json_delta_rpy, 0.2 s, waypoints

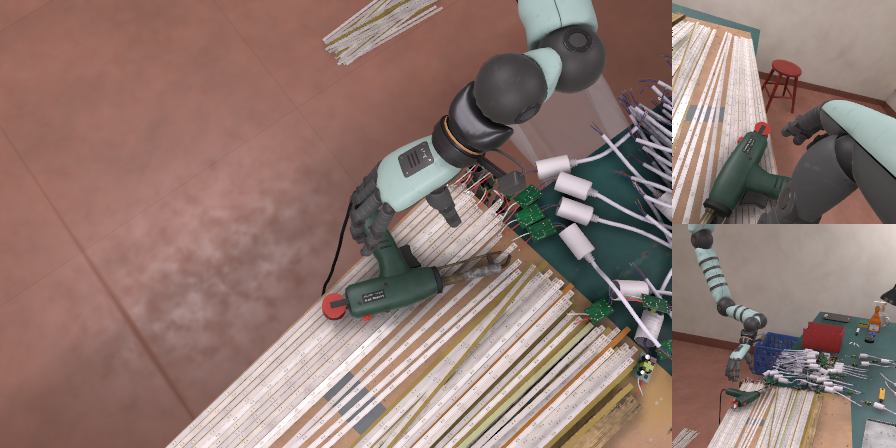R 582 119 104, 27 14 -95, 56 -83 3, 96, tips 15 -12 123, 26 105 124, 5 106 125, -16 106 122, -40 102 103. Base. Camera 886 139 1139, -26 -10 -96, -33 94 -1

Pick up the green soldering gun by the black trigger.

{"arm": {"position": {"x": 14.2, "y": -5.7, "z": -17.3}, "rotation": {"roll": -2.9, "pitch": 3.5, "yaw": -0.1}, "grip": 0.95, "thumb": {"thumb_x": 0.0, "thumb_y": 6.7, "thumb_z": 1.1}, "index": {"index_x": -1.0, "index_y": -6.7, "index_z": 1.1}, "middle": {"middle_x": 0.0, "middle_y": -7.6, "middle_z": 0.0}, "ring": {"ring_x": 0.5, "ring_y": -6.7, "ring_z": 0.0}, "little": {"little_x": 1.0, "little_y": -5.1, "little_z": 2.6}}}
